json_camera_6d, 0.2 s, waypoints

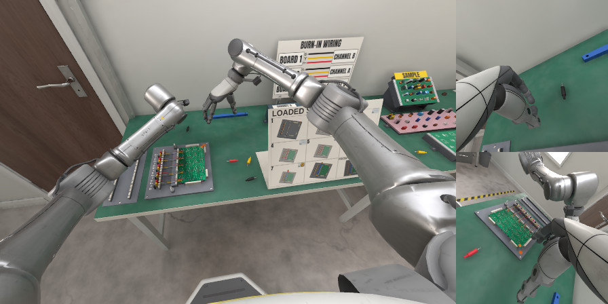R -24 -148 727, 0 67 74, -92 30 -27, 104, tips 9 -10 133, 25 112 135, 6 113 135, -11 113 131. L -257 -124 813, 0 67 75, 40 68 -61, 0, tips 18 -40 122, 19 -62 124, 6 -47 80, -11 -43 71. Base. Camera 597, 0 -66 -75
{"right": {"position": [-0.024, -0.148, 0.727], "rotation": [0.398, 0.683, -0.612, -0.917, 0.296, -0.266], "gripper": 0.104, "thumb": [0.009, -0.010, 0.133], "index": [0.025, 0.112, 0.135], "middle": [0.006, 0.113, 0.135], "ring": [-0.011, 0.113, 0.131]}, "left": {"position": [-0.257, -0.124, 0.813], "rotation": [0.919, -0.298, 0.259, 0.395, 0.685, -0.612], "gripper": 0.000, "thumb": [0.018, -0.040, 0.122], "index": [0.019, -0.062, 0.124], "middle": [0.006, -0.047, 0.080], "ring": [-0.011, -0.043, 0.071]}, "base": [0.000, 0.000, 0.000]}

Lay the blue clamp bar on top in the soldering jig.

{"right": {"position": [-0.023, -0.147, 0.727], "rotation": [0.398, 0.684, -0.611, -0.918, 0.300, -0.262], "gripper": 0.104, "thumb": [0.009, -0.010, 0.133], "index": [0.025, 0.112, 0.135], "middle": [0.007, 0.113, 0.135], "ring": [-0.011, 0.113, 0.131]}, "left": {"position": [-0.257, -0.124, 0.813], "rotation": [0.920, -0.295, 0.258, 0.392, 0.687, -0.612], "gripper": 0.001, "thumb": [0.018, -0.039, 0.122], "index": [0.019, -0.063, 0.124], "middle": [0.006, -0.047, 0.080], "ring": [-0.011, -0.044, 0.070]}, "base": [0.000, 0.000, 0.000]}
